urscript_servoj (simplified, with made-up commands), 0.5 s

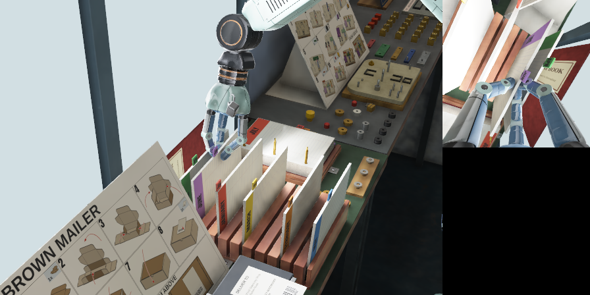R joints -27 36 89 23 47 -3, 463 334 157, -9 33 -94, 97 26 0, 0, tips 0 -10 146, 4 5 146, -6 5 145. Torso joints 289. Base. Camera -257 1131 894, 55 -62 -56, -74 -67 0
servoj([-0.4690, 0.6199, 1.5495, 0.3937, 0.8268, -0.0597])
rq_move(255)
set_thumb([0.000, -0.010, 0.146])
set_index([0.004, 0.005, 0.146])
set_middle([-0.006, 0.005, 0.145])
set_torso([0.289])
set_base([0.000, 0.000, 0.0000])

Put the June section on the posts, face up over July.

servoj([-0.4278, 0.4994, 1.5097, 0.3536, 0.9882, -0.0284])
rq_move(211)
set_thumb([0.000, 0.014, 0.131])
set_index([-0.022, -0.013, 0.122])
set_middle([0.019, -0.011, 0.123])
set_base([0.000, 0.000, -0.0001])
